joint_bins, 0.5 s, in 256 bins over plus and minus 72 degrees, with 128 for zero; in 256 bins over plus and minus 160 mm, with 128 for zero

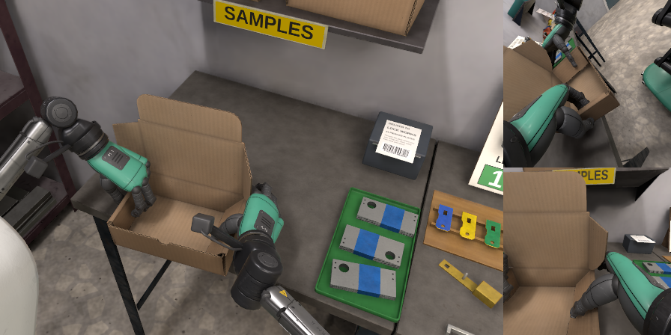R joints 55 44 -74 114 1 -45 109, 535 -4 912, 33 61 -72, 94 -15 30, 95, tips 16 -7 123, 20 98 126, 4 106 125, -13 107 122, -28 104 102. L joints 32 26 -10 97 66 -99 -59, 481 185 884, 2 1 -100, -12 99 0, 6, tips 14 -36 123, 22 -57 123, 6 -56 123, -10 -43 54, -22 -42 51. Torso joints 261. Base. Camera 80 -227 1549, 64 27 -71, 42 -91 3

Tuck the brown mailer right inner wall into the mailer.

141 131 127 124 167 133 116 247 128 128 128 128 128 128 128 128 128 128 128 128 128 128 128 128 128 128 128 128 128 128 0 128 128 128 128 128 128 128 128 128 128 128 128 128 128 128 128 128 128 128
